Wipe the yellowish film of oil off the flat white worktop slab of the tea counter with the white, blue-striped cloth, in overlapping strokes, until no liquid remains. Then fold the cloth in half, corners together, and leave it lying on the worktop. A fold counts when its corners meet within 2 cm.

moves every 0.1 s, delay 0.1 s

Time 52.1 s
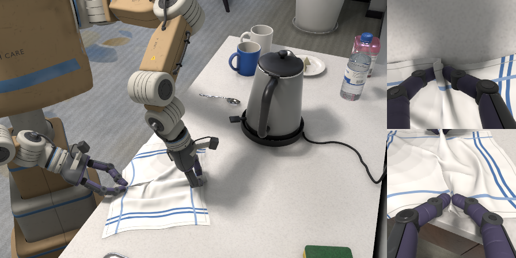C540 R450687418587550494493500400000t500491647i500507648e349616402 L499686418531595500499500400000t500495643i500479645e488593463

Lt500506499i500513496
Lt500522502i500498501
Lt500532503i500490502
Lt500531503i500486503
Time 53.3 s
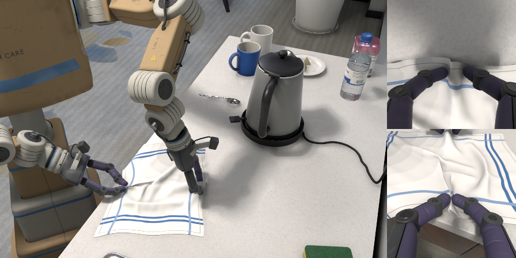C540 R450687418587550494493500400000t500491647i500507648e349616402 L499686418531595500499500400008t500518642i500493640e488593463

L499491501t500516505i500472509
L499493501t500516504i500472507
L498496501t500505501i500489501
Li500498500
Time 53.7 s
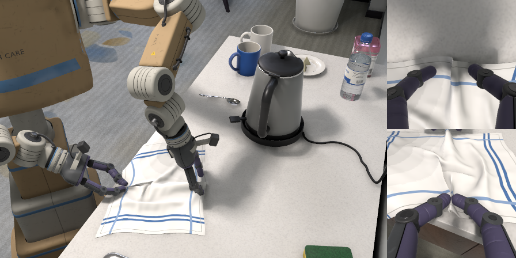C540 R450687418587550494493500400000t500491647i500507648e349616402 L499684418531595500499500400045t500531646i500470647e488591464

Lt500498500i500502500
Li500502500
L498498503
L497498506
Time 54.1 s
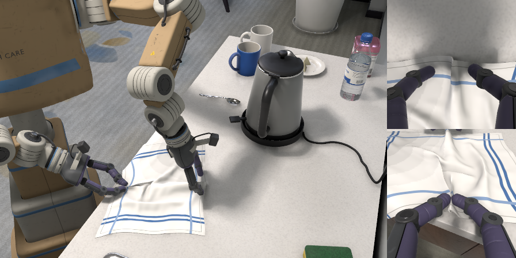C540 R450687418587550494493500400000t500491647i500507648e349616402 L499684419531595500499500400043t500530646i500470647e488591463

L496500507
L496502506
L497504504
L498506502
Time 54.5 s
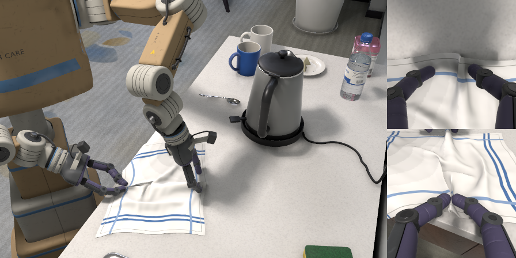C540 R450687418587550494493500400000t500491647i500507648e349616402 L498684421531595500499500400042t500530646i500471647e489591465

L499505501
hold
hold
L499501502t500494500i500505500
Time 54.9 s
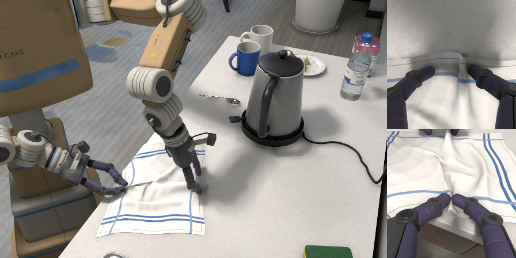C540 R450687418587550494493500400000t500491647i500507648e349616402 L498686421531595500499500400042t500529646i500470647e489592465

L499501503
Li500505500
L499502504t500494500i500505500
Lt500494500i500505500
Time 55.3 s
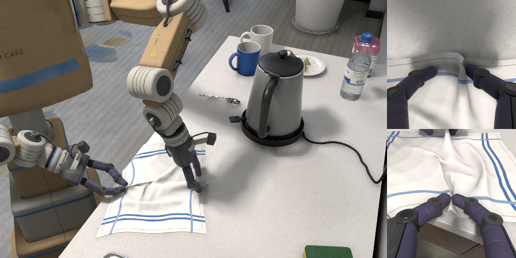C540 R450687418587550494493500400000t500491647i500507648e349616402 L498686421531595499499500400036t500526647i500474647e490592465

L499502505t500494499i500505500
L499502505t500493499i500505500
L499502505i500505500
L499501504t500495500i500505500
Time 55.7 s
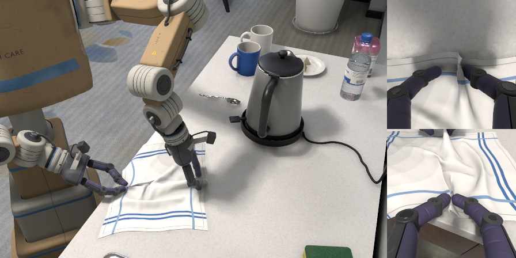C540 R450687418587550494493500400000t500491647i500507648e349616402 L498686422531595499499499400025t500521646i500479646e490592466

L499501504t500495500i500505500
L499501504t500495500i500505500
L499502505t500495500i500505500
L500502505t500494500i500505500
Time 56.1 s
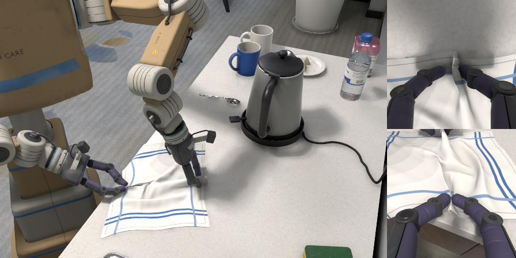C540 R450687418587550494493500400000t500491647i500507648e349616402 L498686423531595499499499400016t500517646i500485646e491592466

L500502505i500505500
L499502505t500494499i500505500
L499502506t500494499i500505500
Lt500494500i500505500
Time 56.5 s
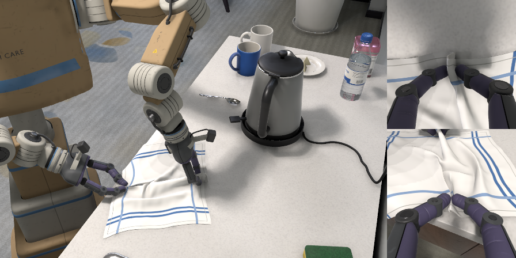C540 R450687418587550494493500400000t500491647i500507648e349616402 L498686424531595499499499400004t500512646i500491647e491592467

L499501505t500495500i500505500
L499502505t500495500i500505500
L500502505t500493499i500507499
Lt500493497i500509496
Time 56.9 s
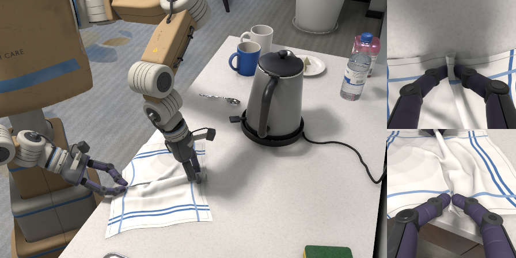C540 R450687418587550494493500400000t500491647i500507648e349616402 L498686425531595499499499400000t500510647i500493648e492592468

Lt500483492i500522488
Lt500474486i500533479
Lt500472484i500536475
Li500536476
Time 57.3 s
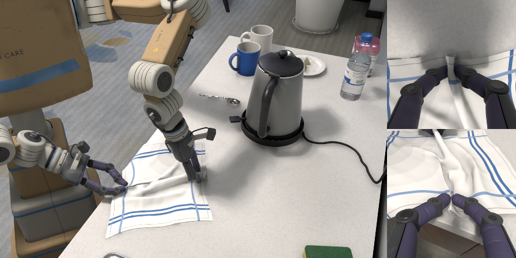C540 R450687418587550494493500400000t500491647i500507648e349616402 L498686425531595499499499400000t500510647i500494647e492592468

hold
hold
hold
hold
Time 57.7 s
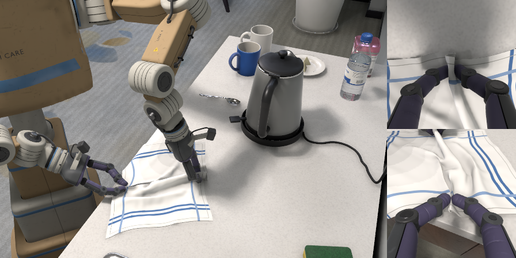C540 R450687418587550494493500400000t500491647i500507648e349616402 L498686425531595499499499400000t500510647i500494647e492592468

hold
hold
hold
hold
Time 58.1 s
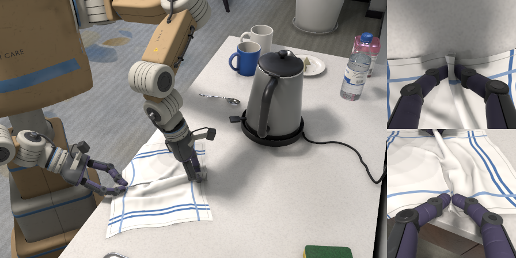C540 R450687418587550494493500400000t500491647i500507648e349616402 L498686425531595499499499400000t500510647i500494647e492592468

hold
hold
hold
hold
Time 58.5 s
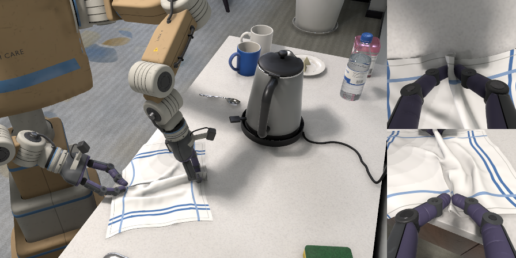C540 R450687418587550494493500400000t500491647i500507648e349616402 L498686425531595499499499400000t500510647i500494647e492592468

hold
hold
hold
hold
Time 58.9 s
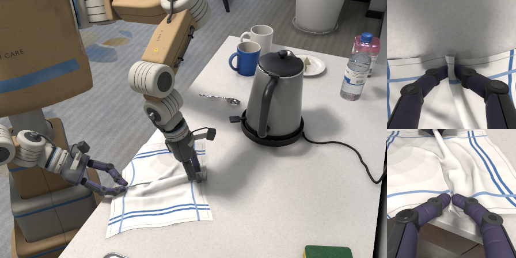C540 R450687418587550494493500400000t500491647i500507648e349616402 L498686425531595499499499400000t500510647i500494647e492592468

hold
hold
hold
hold
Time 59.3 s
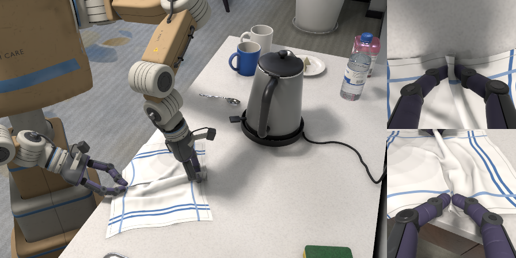C540 R450687418587550494493500400000t500491647i500507648e349616402 L498686425531595499499499400000t500510647i500494647e492592468

hold
hold
hold
hold
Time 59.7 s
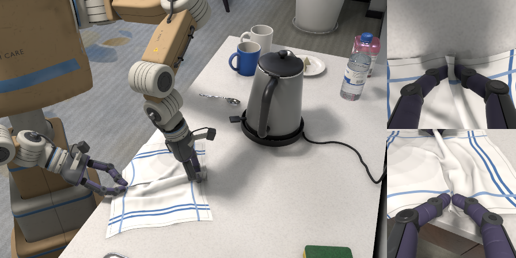C540 R450687418587550494493500400000t500491647i500507648e349616402 L498686425531595499499499400000t500510647i500494647e492592468

hold
R498495500 L499495503
R498488500 L499488503
R499483500t500525486i500466478 L499482499t500475486i500533479
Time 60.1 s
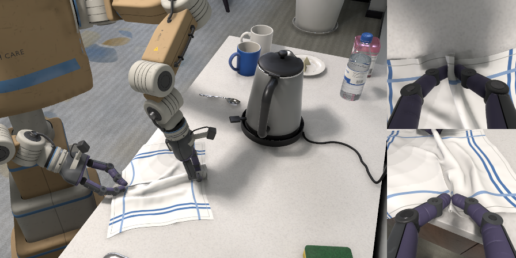C540 R450686417586550494493500400000t500491647i500507648e349615402 L498685425531595500499500400000t500509647i500494647e492591468

R498482498t500519491i500474486 L498479495499500499500t500481491i500525487
R498478491t500515493i500480490 L499477486496500498500t500485493i500519490
R499475484499500500500 L501476479494500498500
R500475481 L501475475493500498500
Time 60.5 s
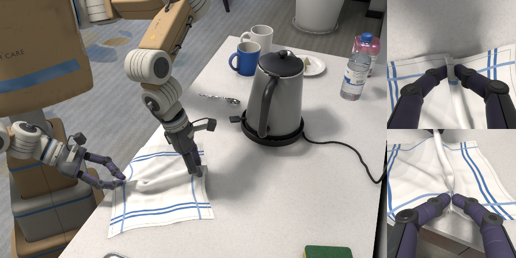C540 R450677415586550494493500400000t500491647i500507648e347609400 L499676421532595496499496400000t500510647i500494648e491587469

R500473479498500499500 L501475473492500498500
R500473479 L501476474492501497500e491489495
R500475479499499499500 L501477474492501497500
R500475478499499499500 L501478473492501498500
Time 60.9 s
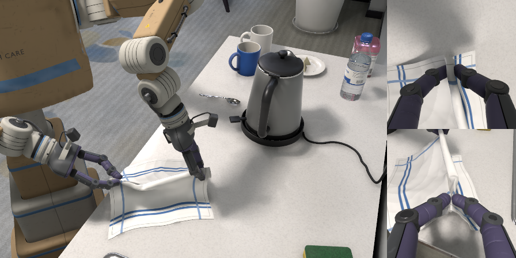C540 R450666405587549493493498400000t500491647i500507648e344601398 L500666409535592485498485401000t500510647i500494647e488582467

R500477478 L501480473493500498500
R500478477499500500500 L501482472494500498500
R499479475498500499500 L501483471493501498500
R500480475 L501483471493501497500t500484492i500521489
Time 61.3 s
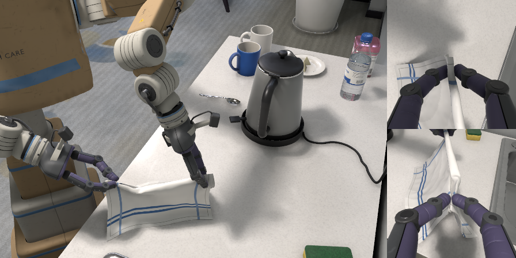C540 R451658396587549493494497400000t500491647i500507648e340595397 L501658397537590477497477403000t500510647i500494647e483580464

R500481477 L501484472493500497500t500481491i500524487
R500479475499500499500 L502484471493500498500t500485493i500520490
R499479475498500499500 L502483471493501498500t500482492i500523488
R499481476 L501483472493501498500t500480490i500526485
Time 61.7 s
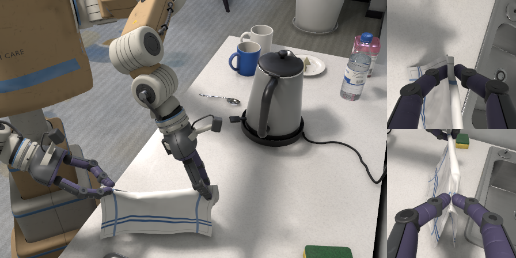C540 R452648383588547492494495400000t500491647i500507648e338593396 L503651382540586467496466406000t500510647i500494647e478580458

R500482478499500500500 L500484474494501498500t500478489i500529483
R499488487 L500490484496500498500t500476487i500532480
R498495497 Lt500477488i500530482
Lt500479490i500527485
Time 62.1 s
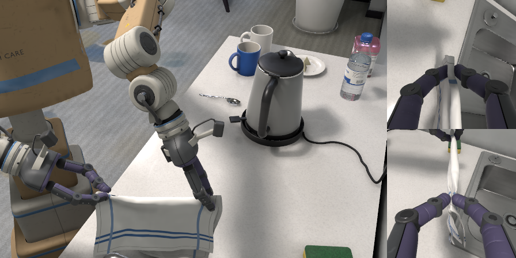C540 R452643375588547492494493400000t500491647i500507648e338591397 L504646372541583462494460408000t500509647i500494647e472581453

Lt500485493i500519490
hold
L498498501
hold
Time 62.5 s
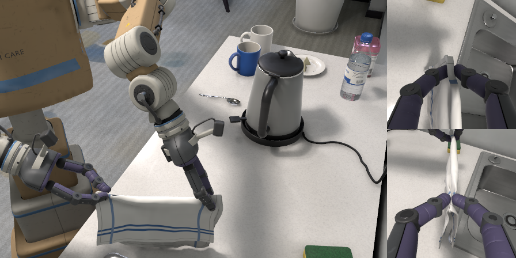C540 R452643375588547491494493400000t500491647i500507648e338591397 L504646372542582461494460409000t500509647i500494647e472581453

hold
hold
hold
hold
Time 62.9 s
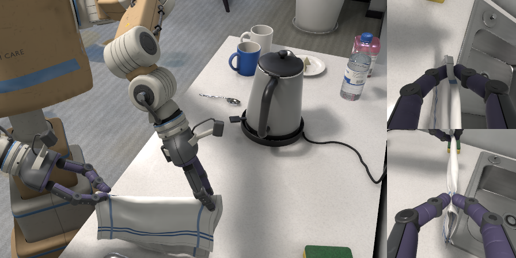C540 R452643375588547491494493400000t500491647i500507648e338591397 L504646372542582461494460409000t500509647i500494647e472581453

hold
hold
hold
hold
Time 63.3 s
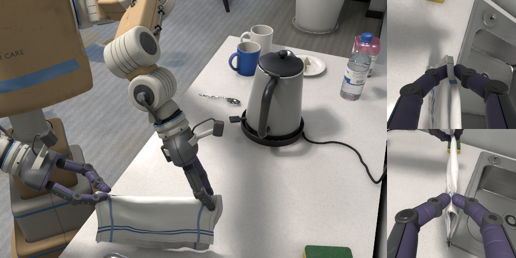C540 R452643375588547491494493400000t500491647i500507648e338591397 L504646372542582461494460409000t500509647i500494647e472581453

hold
hold
hold
hold
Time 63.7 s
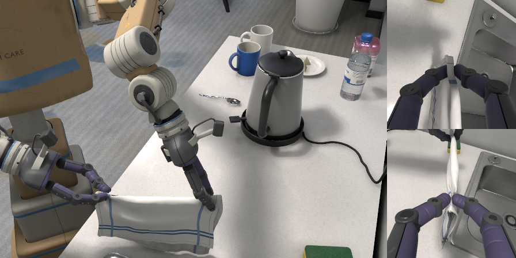C540 R452643375588547491494493400000t500491647i500507648e338591397 L504646372542582461494460409000t500509647i500494647e472581453

hold
hold
hold
hold
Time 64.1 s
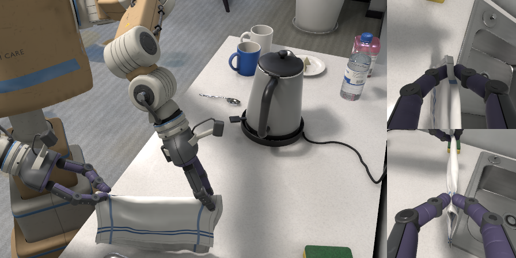C540 R452643375588547491494493400000t500491647i500507648e338591397 L504646372542582461494460409000t500509647i500494647e472581453

hold
hold
hold
hold
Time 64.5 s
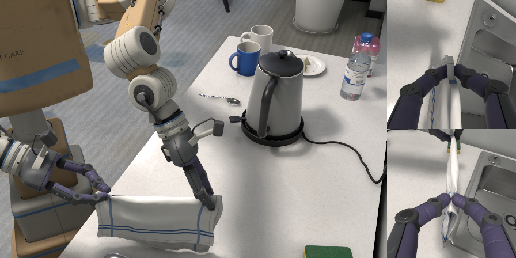C540 R452643375588547491494493400000t500491647i500507648e338591397 L504646372542582461494460409000t500509647i500494647e472581453

hold
hold
R499498502 L499499507
R500499503 L500499512
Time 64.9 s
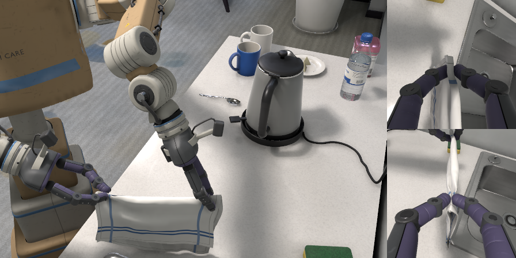C540 R452643375588547491494493400000t500491647i500507648e338591397 L504646372542582461494460409000t500509647i500494647e472581453

R501499505 L501499515
R500500507 L502501515
R500502508 L501503514
R500505509 L500504512
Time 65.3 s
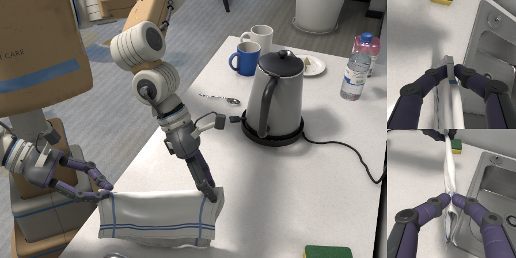C540 R453643377588547491494493400000t500491647i500507648e339591397 L505647378542582461494460409000t500509647i500494647e477580458

R499507510 L499506508
R499507509 L499507504
R498507506 L498507499
R498507505 L498506497
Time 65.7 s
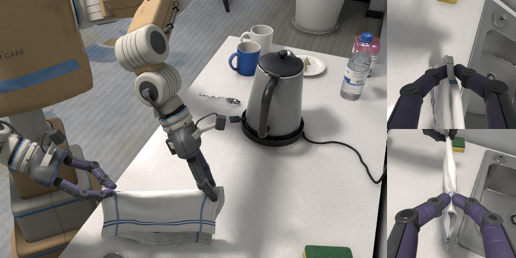C540 R454647381588547491494493400000t500491647i500507648e340592397 L505650381542582461494460409000t500509647i500494647e480580460

R498505503 L498505496
R499503502 L498503496
L498501498e498508495
hold
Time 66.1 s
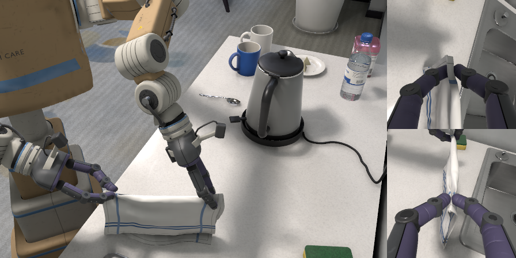C540 R454650381588547491494493400000t500491647i500507648e340594397 L505653378542582461494460409000t500509647i500493647e479582458

R498498502
hold
hold
hold
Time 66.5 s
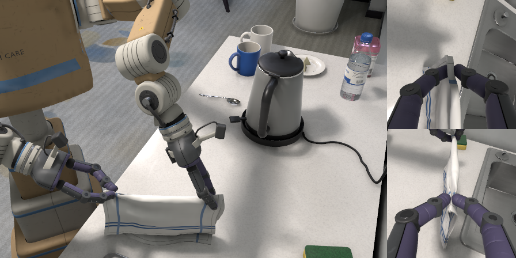C540 R454650382588547491494493400000t500491647i500507648e340594397 L505653378542582461494460409000t500509647i500493647e480583458

hold
L498498502
hold
hold
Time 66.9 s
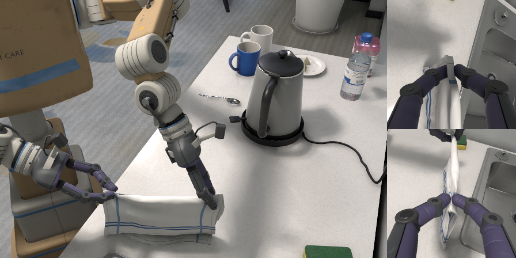C540 R454650382588547491494493400000t500491647i500507648e340594397 L505653378542582461494460409000t500509647i500493647e480583458

hold
hold
hold
hold
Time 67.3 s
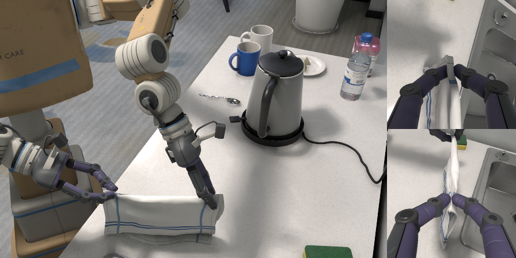C540 R454650382588547491494493400000t500491647i500507648e340594397 L505653378542582461494460409000t500509647i500493647e480583458

hold
hold
hold
hold
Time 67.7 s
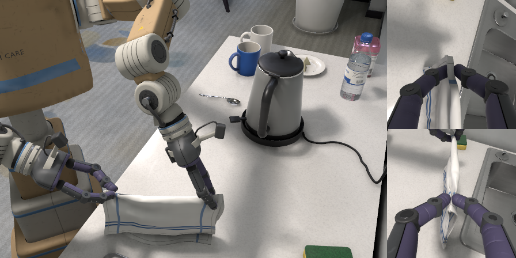C540 R454650382588547491494493400000t500491647i500507648e340594397 L505653378542582461494460409000t500509647i500493647e480583458

hold
hold
hold
hold
